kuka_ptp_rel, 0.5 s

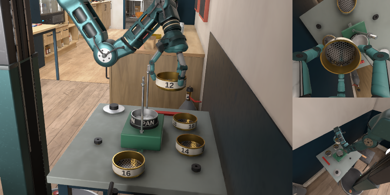R joints 3 26 113 -34 -109 -145, 495 -82 277, 0 0 -100, -53 85 0, 99, tips 0 -59 153, 49 28 153, -50 29 153. Torso joints 752. Base. Camera 471 -1029 561, -6 93 -36, 100 8 4

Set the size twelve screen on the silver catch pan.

PTP_REL {A1 -10.12, A2 -15.10, A3 6.41, A4 -5.24, A5 1.40, A6 13.09}
GRIP(83.9)
SET_index({index_x 0.6, index_y -1.8, index_z 0.1})
